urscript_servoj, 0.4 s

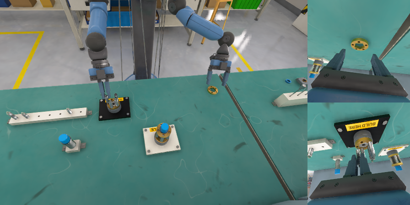R joints -14 0 90 3 -50 -5, 561 -87 101, 62 20 -76, -30 95 0, 13. L joints 59 -9 93 34 -66 -67, 364 464 55, 60 1 -80, -2 100 0, 78. Torso joints 805. Camera 939 123 629, -57 1 -82, -8 99 7
servoj([-0.2408, -0.0055, 1.5786, 0.0600, -0.8646, -0.0867]) # right
rq_move(220) # right
servoj([1.0228, -0.1654, 1.6264, 0.5875, -1.1508, -1.1661]) # left
rq_move(43) # left
set_torso([0.805])

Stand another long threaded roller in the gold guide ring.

servoj([-0.2399, -0.0022, 1.5448, 0.0624, -0.8337, -0.0905]) # right
rq_move(225) # right
